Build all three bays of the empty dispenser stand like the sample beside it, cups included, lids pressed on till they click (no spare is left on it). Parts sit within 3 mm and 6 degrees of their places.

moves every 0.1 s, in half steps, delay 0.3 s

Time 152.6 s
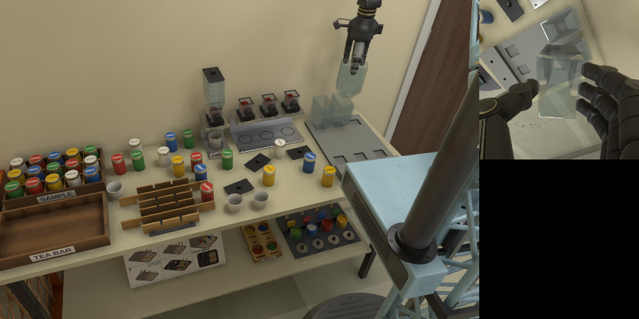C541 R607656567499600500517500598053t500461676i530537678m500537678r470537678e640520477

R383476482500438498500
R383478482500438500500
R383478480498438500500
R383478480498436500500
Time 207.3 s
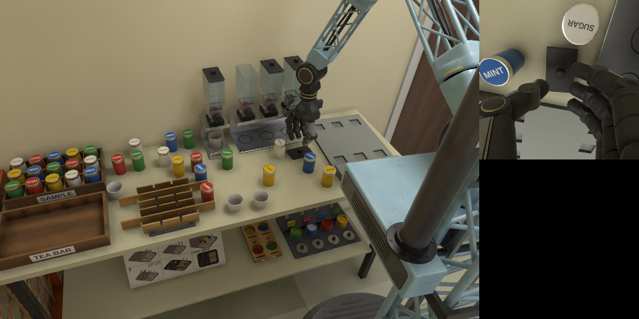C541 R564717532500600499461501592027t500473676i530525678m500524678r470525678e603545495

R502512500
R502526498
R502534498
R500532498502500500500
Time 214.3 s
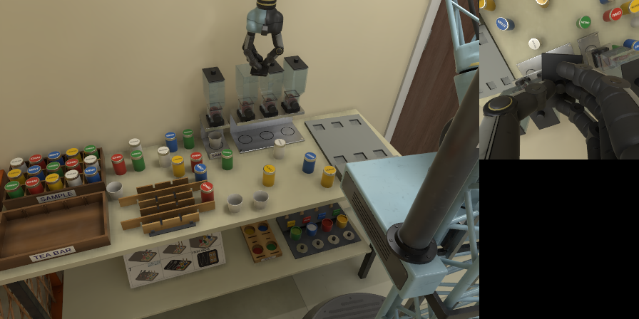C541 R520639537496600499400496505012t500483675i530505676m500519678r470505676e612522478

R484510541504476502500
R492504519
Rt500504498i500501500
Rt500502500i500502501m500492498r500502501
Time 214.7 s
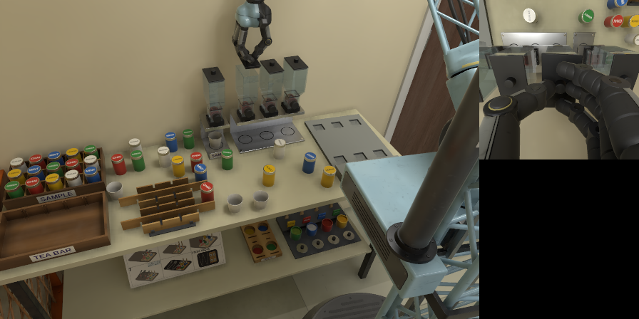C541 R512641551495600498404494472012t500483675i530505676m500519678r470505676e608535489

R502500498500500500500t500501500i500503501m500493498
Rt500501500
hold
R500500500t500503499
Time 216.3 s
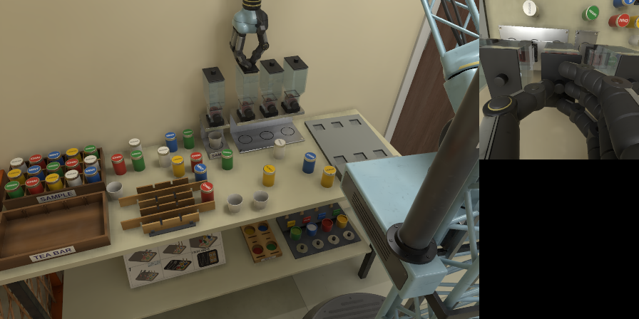C541 R510646552496600499405496468013t500481676i530508677m500518678r470507677e605539492

R500510500
R502510500
hold
hold
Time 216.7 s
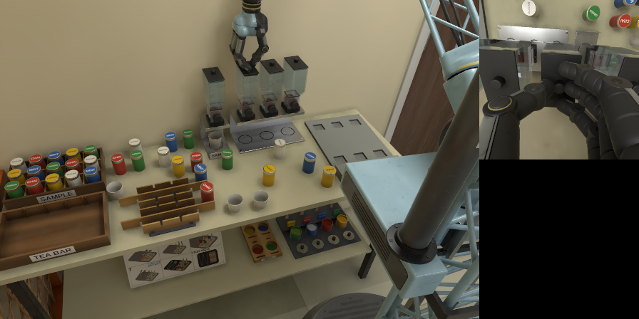C541 R511648551496600499405496468013t500481676i530508677m500518678r470507677e605540493

R500500500t500504498i500499500
R500500500
hold
Rt500504499
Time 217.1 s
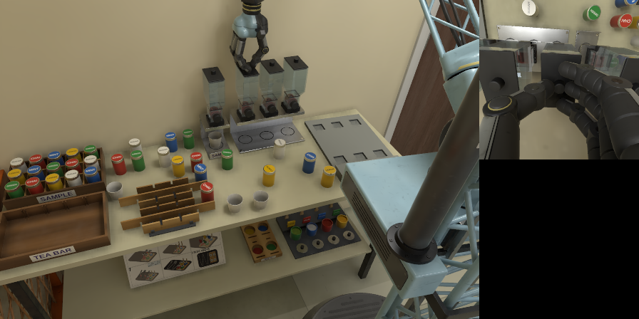C541 R511649552496600499405496468013t500481676i530508677m500518678r470507677e605541493

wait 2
R500502500
R500506500t500503499i500501500
R500510500
R500514500i500500501
R500516500t500504499i500499500m500493498r500499500
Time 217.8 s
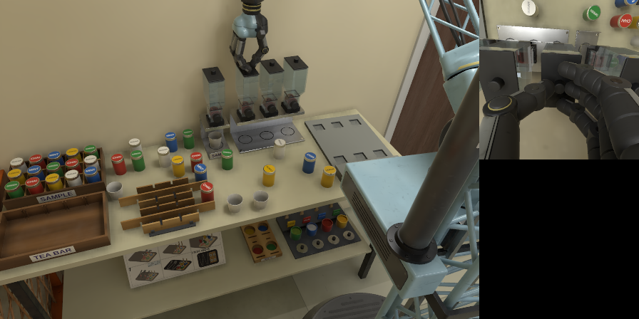C541 R511649552496600499405496468013t500482676i530507677m500518678r470507677e605541493

R500520500t500505499
R500500500t500505499i500498499m500491497r500498500
Rt500507497m500493498
Rt500507497
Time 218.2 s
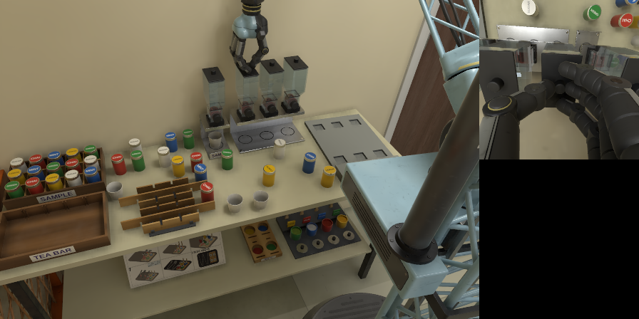C541 R511650552496600499405496468013t500482675i530508677m500519678r470507677e605541493

hold
hold
hold
Rt500503499m500496499
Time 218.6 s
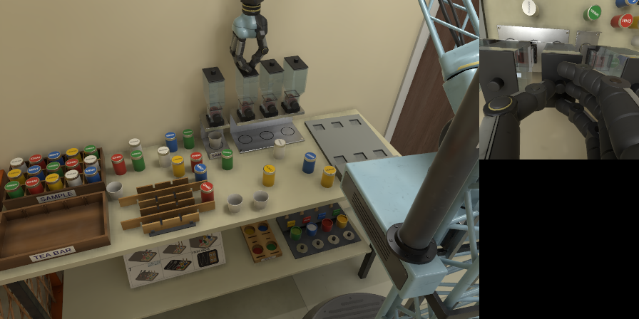C541 R511650552496600499405496468012t500483675i530506677m500519678r470505677e605541493

Rt500501500m500499500
Rt500499500i500501500m500501500r500501500
hold
Rt500498500i500502500m500501500r500502500
Ri500502500m500501500r500502500
Rt500495500i500505500m500505500r500505500
Rt500489501i500513501m500507500r500513501
Rt500483501i500518502m500510500r500517501
Rt500482500i500515501m500507499r500516501
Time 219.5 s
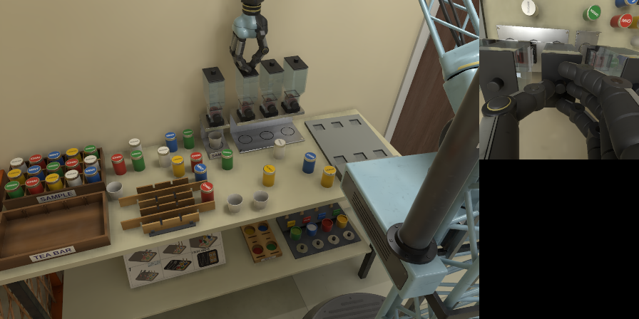C541 R511650552496600499405496468016t500482675i530508676m500521679r470507677e605541493

Rt500485500
Rt500489500i500506500m500500499r500506500
R500490498t500502500i500503500m500499500
R500468498t500507500i500501500m500498500
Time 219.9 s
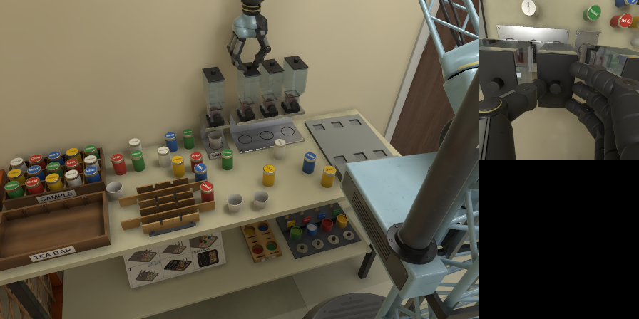C541 R511650552496600499405496468040t500467675i530524678m500530678r470524678e605541493

R505452484500496500500t500500501i500509500m500507500r500509500
R516450459498488502500t500494500i500512500m500510500r500512500
R522464430498478504500t500493500
R524484404496468506500
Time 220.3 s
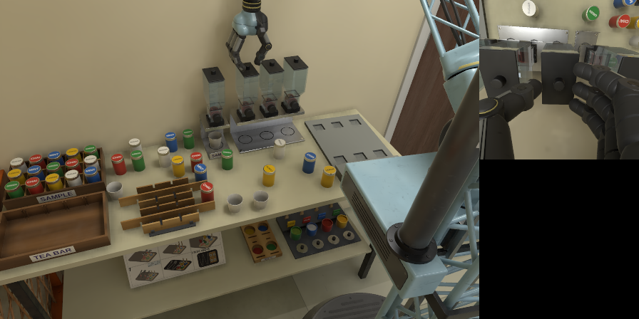C541 R511646551496600499405496468041t500465675i530528678m500529678r470528678e605540492

R507508392496462506500t500498500e542472483
R477528398495458508500
R445544411495458508500
R422552423495458508500
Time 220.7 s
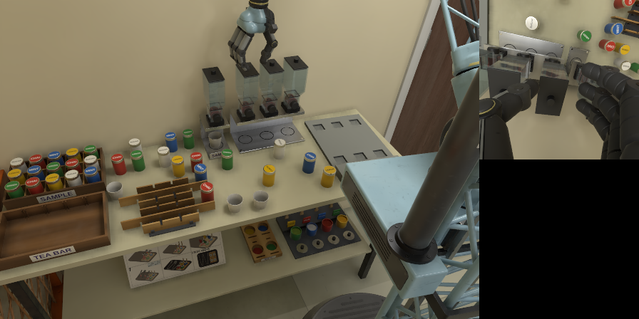C541 R515640535493600497413492451057t500459676i530539678m500539678r470539678e613530486

R411554434495460510500
R408556444495464510500
R408556450497466510500e441564533
R404556450499466510500e439566529
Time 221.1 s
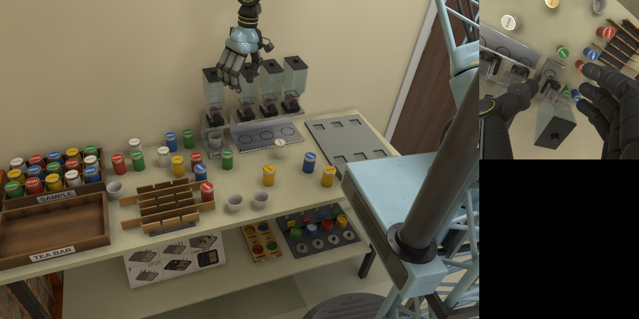C541 R502649516490599492433487427057t500459676i530540678m500539678r470539678e612532488

R404554448501466512500
R406554448501466512500
R406554450501466512500
R406556450501466512500
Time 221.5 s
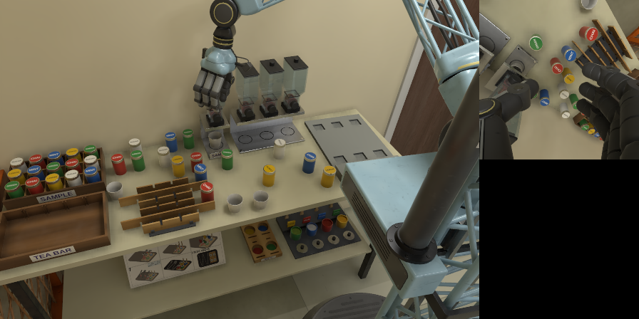C541 R482661505486598487454482413057t500459676i530540678m500540678r470539678e598546495

R406556450501466514500
R406556448501466514500e431578504
R406556450501466514500e430580498
R404556450503468514500e429578490
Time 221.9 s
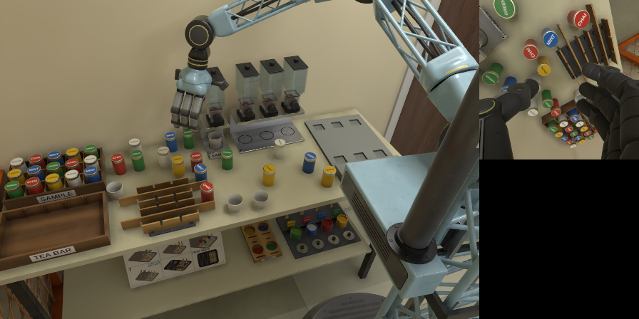C541 R462673494482597483480479404057t500459676i530540678m500540678r470539678e583560497

R404554448503468514500
R406554448503468516500
R406556450503468516500
R404556452505466516500
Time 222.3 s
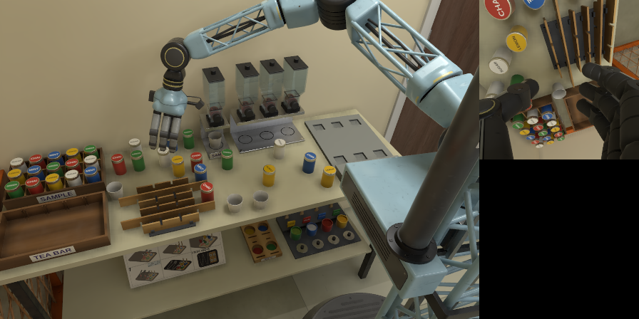C541 R442685483479595478506479402057t500459676i530540678m500540678r470539678e567577497

R401556455505466516500
R403560462504466518500
R408560476506466521500e434596448
R420556497506468519500
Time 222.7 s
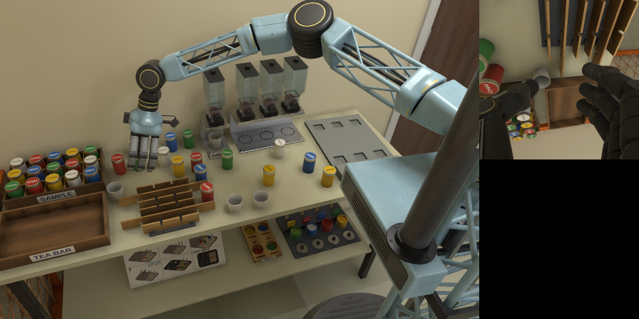C541 R421697472475593474532483407057t500459676i530540678m500540678r470539678e551594490

R433550512505472516500
R452540526505478514500
R471528532505484512500
R488512527503492508500
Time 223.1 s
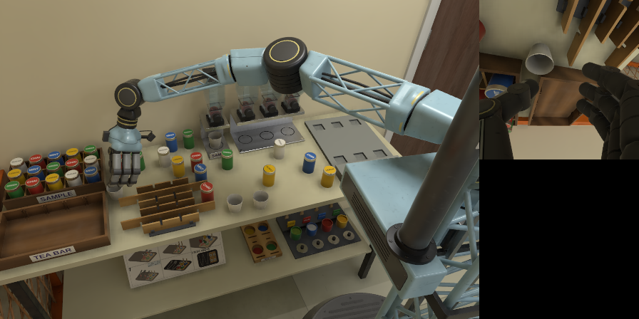C541 R403709468472591470556490418057t500459676i530540678m500540678r470539678e536614478

hold
hold
hold
hold
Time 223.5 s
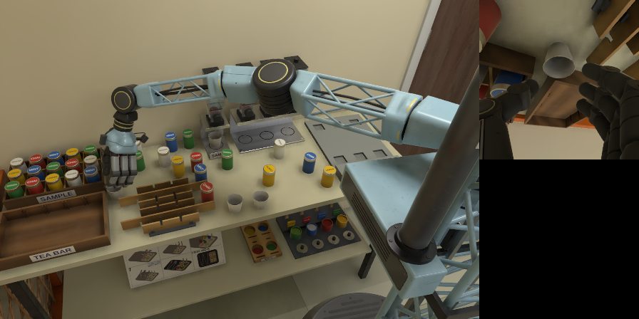C541 R398715473469590468565495424057t500459676i530540678m500540678r470539678e529625469

hold
R502516500
R504534498
R504542498
R502538500
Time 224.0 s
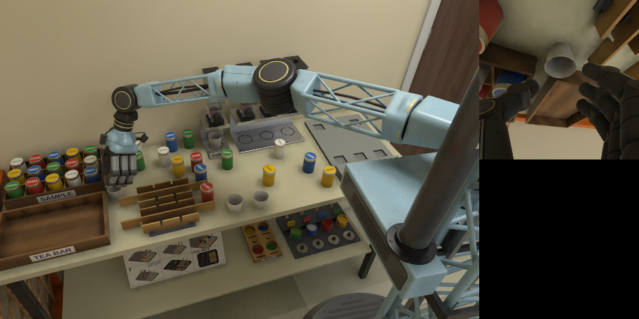C541 R398715473469590469564496424057t500459676i530540678m500540678r470539678e529625469

R502532500
R500528498t500501500i500499500m500499500r500499500
R500518500t500505500i500495500m500495500r500495500
Rt500508500i500492500m500492500r500492500
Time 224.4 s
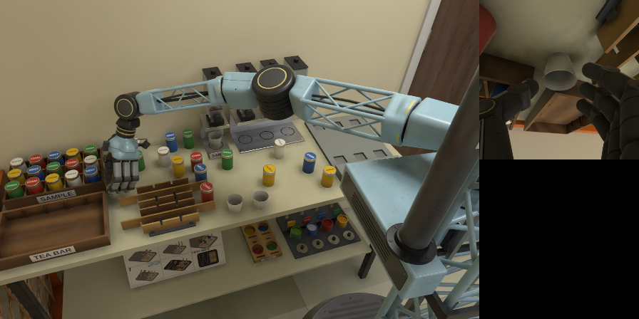C541 R399722473469590469564496424057t500459676i530540678m500540678r470539678e528629467

Rt500505500i500495500m500495500r500495500
Rt500505500i500495500m500495500r500495500
Rt500501500i500500501m500499500r500501500
Rt500503500i500499500m500498500r500499500
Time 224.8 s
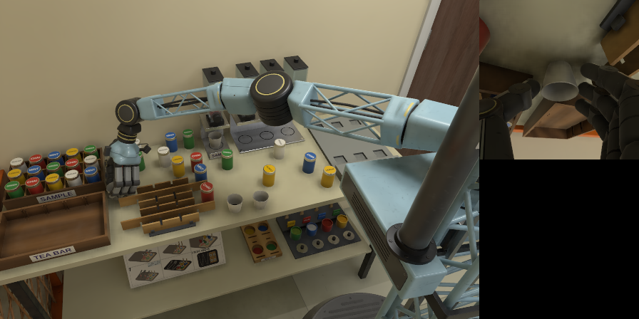C541 R399726473469590469564496424051t500462676i530536678m500536678r470536678e528632466

Rt500506498i500498499m500497499r500498499
R500496500t500508498i500497499m500495499r500497499
R500478500t500507498
R502458500t500506499i500498500m500493499r500497500
R506438501500502500500i500498500m500492499
